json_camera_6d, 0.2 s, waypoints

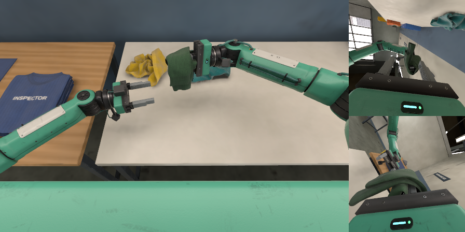R 0 -181 568, -97 19 -12, -6 -73 -68, 6. L -91 -85 602, 97 -20 13, -24 -82 52, 69. Base. Head 0 57. Camera 664, 0 -54 -84
{"right": {"position": [0.000, -0.181, 0.568], "rotation": [0.220, 0.655, -0.723, -0.055, -0.732, -0.679], "gripper": 0.006}, "left": {"position": [-0.091, -0.085, 0.602], "rotation": [-0.005, 0.537, 0.844, -0.235, -0.821, 0.520], "gripper": 0.069}, "base": [0.000, 0.000, 0.000], "head": [-0.002, 1.000]}

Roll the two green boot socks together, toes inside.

{"right": {"position": [0.001, -0.183, 0.565], "rotation": [0.226, 0.763, -0.606, -0.021, -0.618, -0.786], "gripper": 0.006}, "left": {"position": [-0.091, -0.086, 0.602], "rotation": [-0.005, 0.535, 0.845, -0.235, -0.822, 0.519], "gripper": 0.069}, "base": [0.000, 0.000, 0.000], "head": [-0.002, 1.000]}
